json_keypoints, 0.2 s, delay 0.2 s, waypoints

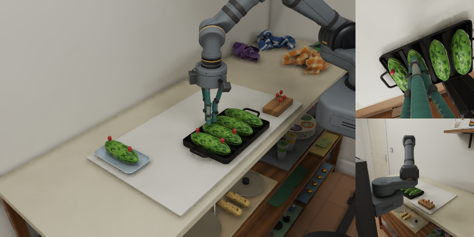R 467 261 82, 3 2 -100, 37 -93 -1, 11. Base. Camera -146 1034 671, 61 -61 -51, -73 -68 -6
{"arm": {"points": [463.9, 258.9, 201.5, 461.3, 275.2, 81.7, 472.7, 246.8, 81.4]}, "base": [0.0, 0.0, 0.000]}

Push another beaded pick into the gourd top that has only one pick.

{"arm": {"points": [464.3, 257.8, 198.5, 462.5, 272.8, 78.7, 472.6, 247.4, 78.4]}, "base": [-0.1, 0.6, 0.000]}
